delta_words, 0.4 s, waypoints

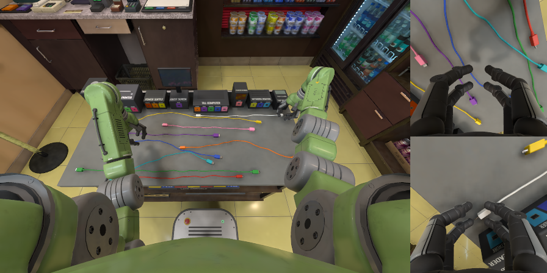R 439 637 538, -13 99 5, -83 -14 54, 20, tips 18 -18 147, 18 18 147, -18 18 147, -18 -18 147. L -312 579 349, 3 100 -2, -50 0 -87, 21, tips 18 18 147, 18 -18 146, -18 -18 147, -18 18 147. Base. Head 0 58. Camera 660, 0 85 53, 100 0 0

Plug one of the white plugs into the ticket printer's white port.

R down 6 tipaway 0 open 1t500500500i500500500m500500500r500500500 L right 0 open 1t500501500i500500500m500500500r500500500 B500500500 E499500
